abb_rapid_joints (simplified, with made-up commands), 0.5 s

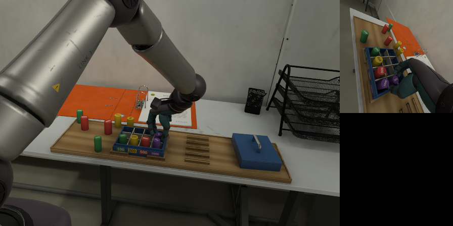R joints 29 56 -13 75 -119 -54 67, 589 -255 67, 2 -1 -100, 80 60 1, 33, tips 15 23 124, 24 71 125, 7 71 125, -10 41 62, -21 39 56. Torso joints 626. Base. Camera -205 -222 538, 90 -7 -44, -4 -100 8
MoveAbsJ [29.3,55.8,-12.5,75.4,-118.8,-54.1,67.3], v10, fine, tool0;
g_MoveTo 33.1;
Set_thumb [14.7,22.8,124.1];
Set_index [23.8,70.6,125.2];
Set_middle [6.7,71.1,125.0];
Set_ring [-9.8,40.8,61.6];
Set_little [-21.0,39.3,55.8];
Set_torso [626.2];
Set_base [0.0,0.0,0.0];

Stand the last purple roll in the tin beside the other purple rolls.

MoveAbsJ [25.3,57.9,-14.2,63.6,-122.6,-58.4,79.9], v150, fine, tool0;
g_MoveTo 33.4;
Set_thumb [14.9,22.5,124.3];
Set_index [23.7,70.8,125.1];
Set_middle [6.6,71.6,125.0];
Set_ring [-9.8,41.3,65.4];
Set_little [-21.2,39.1,59.2];
